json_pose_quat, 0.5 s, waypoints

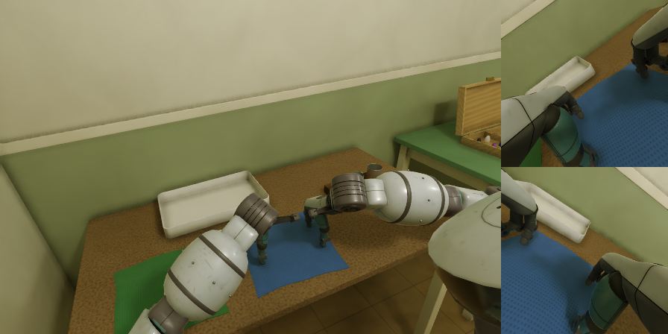R 706 -91 26, 0 1 -100, 100 -6 0, 48, tips 21 11 153, 21 105 155, 8 54 93. L 719 110 27, 0 -1 -100, -100 7 0, 48, tips 22 -11 153, 21 -105 155, 9 -54 93. Base. Camera 104 299 671, 84 -26 -48, -34 -94 -8
{"right": {"position": [0.706, -0.091, 0.026], "rotation": [0.002, -0.729, -0.684, -0.003], "gripper": 0.048, "thumb": [0.021, 0.011, 0.153], "index": [0.021, 0.105, 0.155], "middle": [0.008, 0.054, 0.093]}, "left": {"position": [0.719, 0.110, 0.027], "rotation": [0.002, 0.683, -0.730, 0.002], "gripper": 0.048, "thumb": [0.022, -0.011, 0.153], "index": [0.021, -0.105, 0.155], "middle": [0.009, -0.054, 0.093]}, "base": [0.000, 0.000, 0.000]}

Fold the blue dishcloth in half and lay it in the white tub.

{"right": {"position": [0.707, -0.091, 0.017], "gripper": 0.045, "thumb": [0.021, 0.014, 0.153], "index": [0.021, 0.102, 0.155]}, "left": {"position": [0.719, 0.111, 0.017], "rotation": [0.002, 0.684, -0.729, 0.003], "gripper": 0.044, "thumb": [0.022, -0.015, 0.153], "index": [0.021, -0.102, 0.155], "middle": [0.008, -0.054, 0.093]}}
